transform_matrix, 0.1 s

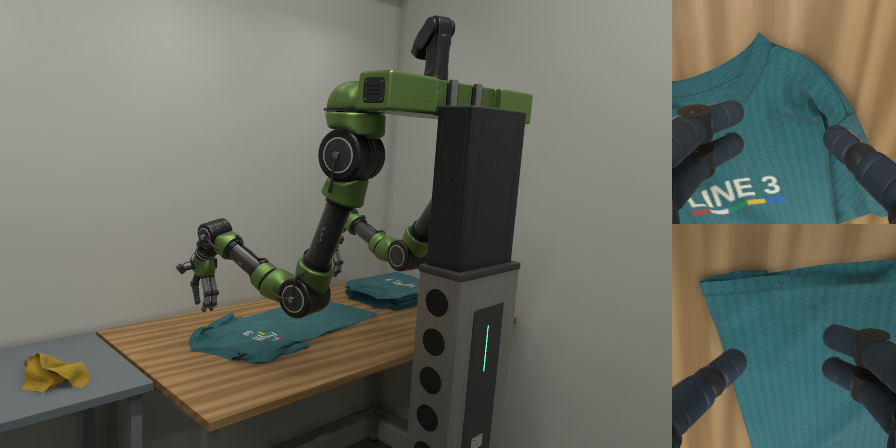R 683 -259 932, 0 0 -100, -98 -21 0, 48, tips 0 -33 145, 12 33 146, -12 32 146. L 587 316 932, 0 0 -100, 100 -6 0, 50, tips 0 34 145, 12 -33 147, -12 -33 147. Base. Camera -850 1123 1449, 72 -67 -16, -67 -74 5
right matrix: 0.205 -0.979 0.000 0.683 -0.979 -0.205 0.002 -0.259 -0.002 0.000 -1.000 0.932; gripper: 0.048; thumb: 0.000 -0.033 0.145; index: 0.012 0.033 0.146; middle: -0.012 0.032 0.146
left matrix: 0.057 0.998 0.004 0.587 0.998 -0.057 -0.001 0.316 0.000 0.004 -1.000 0.932; gripper: 0.050; thumb: 0.000 0.034 0.145; index: 0.012 -0.033 0.147; middle: -0.012 -0.033 0.147
base: 0.000 0.000 0.000

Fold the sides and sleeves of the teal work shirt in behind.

right matrix: 0.205 -0.979 0.001 0.690 -0.979 -0.205 0.002 -0.260 -0.002 -0.001 -1.000 0.926; gripper: 0.039; thumb: 0.000 -0.026 0.143; index: 0.012 0.028 0.145; middle: -0.012 0.027 0.145
left matrix: 0.066 0.998 0.003 0.589 0.998 -0.066 -0.001 0.316 -0.001 0.003 -1.000 0.924; thumb: 0.000 0.034 0.146
